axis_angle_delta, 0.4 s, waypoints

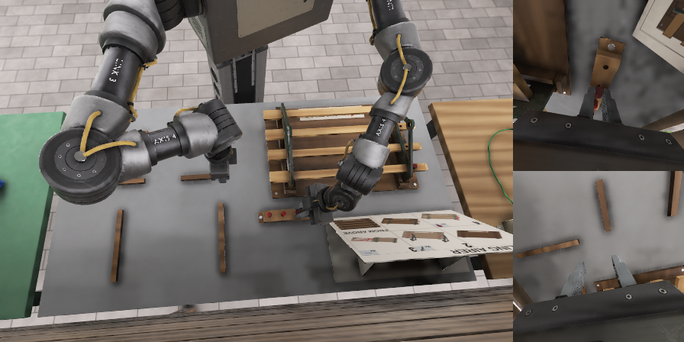R 335 -272 148, 0 -1 -100, -91 41 0, 48. L 531 -111 44, -17 -39 -91, 91 -40 0, 14. Base. Camera 636 -341 920, -31 19 -93, 48 88 2

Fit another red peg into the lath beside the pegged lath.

right position: 0.0 0.0 0.0
left position: 0.0 1.8 5.5; rotation: 0.39 -0.79 0.47 0.1; gripper: 0.0
base: 0.0 0.0 0.0
